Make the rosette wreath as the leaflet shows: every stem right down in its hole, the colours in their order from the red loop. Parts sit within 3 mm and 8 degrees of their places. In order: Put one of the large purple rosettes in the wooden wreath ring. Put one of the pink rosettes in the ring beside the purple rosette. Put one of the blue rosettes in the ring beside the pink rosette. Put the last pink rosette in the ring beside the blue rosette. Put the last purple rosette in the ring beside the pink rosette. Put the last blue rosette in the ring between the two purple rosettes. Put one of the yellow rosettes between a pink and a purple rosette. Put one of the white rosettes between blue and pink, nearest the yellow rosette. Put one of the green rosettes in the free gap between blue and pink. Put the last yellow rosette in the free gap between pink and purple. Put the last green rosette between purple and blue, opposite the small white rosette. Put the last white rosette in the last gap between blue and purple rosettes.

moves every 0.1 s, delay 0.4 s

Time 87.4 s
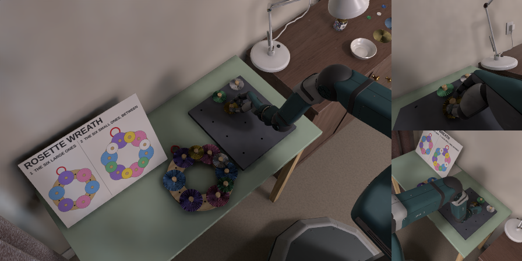C561 R533825454420559511514500599008t515530624i516562625m506544574e589713399

Rt501511496i502490496m500500497
hold
Rt501512496i502489496m500500497
Rt501512497m500500497
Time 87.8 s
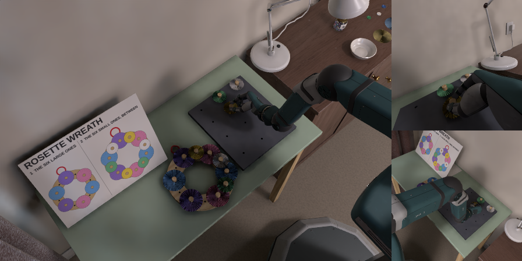C561 R533825454420559511514500599005t515532625i515560626m506544574e589713399

R501496500m500500497
R501491500m500500497
R500485500
R499480499m500500497
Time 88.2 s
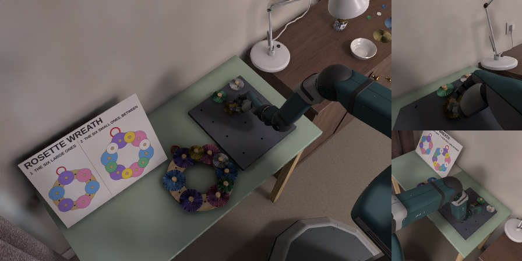C561 R533825454420559511514500599003t515533624i516559625m506544571e589713399

R498478495
R496479489500498500500m500500497
R493483477500496500500
R489488466500494500500m500500497
